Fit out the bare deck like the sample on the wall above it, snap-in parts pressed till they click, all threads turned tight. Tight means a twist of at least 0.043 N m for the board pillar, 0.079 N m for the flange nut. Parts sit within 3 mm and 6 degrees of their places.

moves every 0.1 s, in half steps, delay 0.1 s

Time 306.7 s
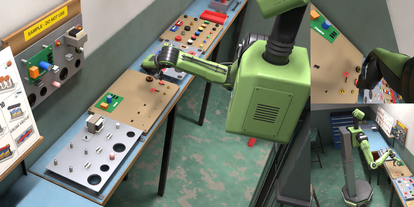C539 R517730582524591535422496563016t517525606i517569608m506544574r490540566e596707554

R503570500500476500500
R501560499499482501500
R500536497499490501500
R499512499
R500500500500498500500
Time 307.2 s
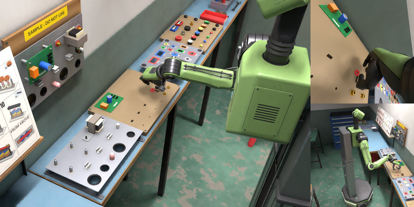C539 R517745582518591538413496549016t517525606i517569608m506544574r490540566e604708551

R500500500
R500500500500500500500
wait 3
R500498500
R501498501
hold
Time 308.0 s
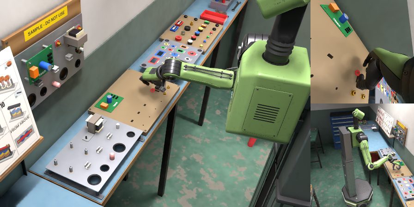C539 R517745582518591539413496549016t517525606i517569608m506544574r490540566e604708551

hold
hold
R501518504
R503534508497498500500
R503534508
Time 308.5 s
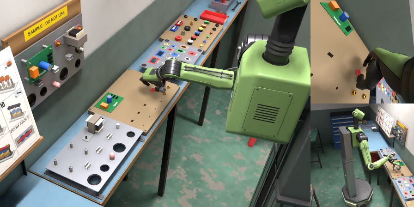C539 R517747583517591538413496549016t517525606i517569608m506544574r490540566e604708551

R503524506
R501512501
R500504500500500500500
hold
hold
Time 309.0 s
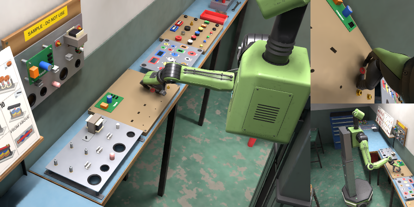C539 R518752584517591537412497548016t517525606i517569608m506544574r490540566e605709550

hold
Rt501505500i500495500
hold
Ri501495500
Ri501495500
Rt500501500i501495500
Rt500501500i500495500
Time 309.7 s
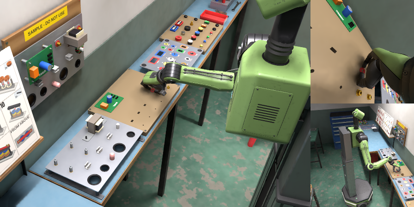C539 R518752584517591537412497548008t518530606i518563608m506543574r490540566e605709550

Rt500498500i500499499
Rt500501499i500498498m500500498r500500498
Rt500502499i500497498m500500497r500500497
Rt500504499i500496499m500500497
Rm500500497r500500497
